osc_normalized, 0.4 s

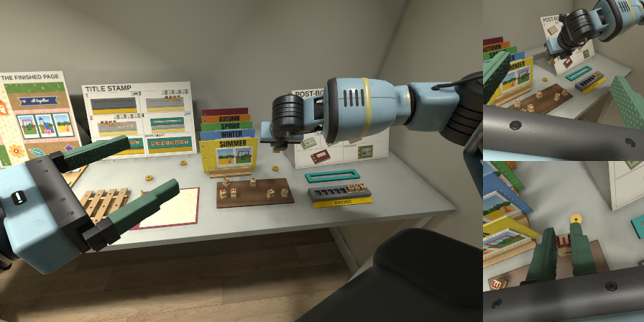R 598 -378 971, 54 -35 -77, -52 -85 2, 16. L 419 -11 1160, 38 -92 -7, -92 -37 -9, 110. Base. Camera 187 -39 1328, 68 -35 -64, -46 -89 0

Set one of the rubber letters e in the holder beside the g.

[-0.083, -0.279, 0.094, 0.036, 0.014, 0.457, 0.84, 0.000, 0.000, 0.000, 0.000, 0.000, 0.000, -1.00, 0.000, 0.000, 0.000]
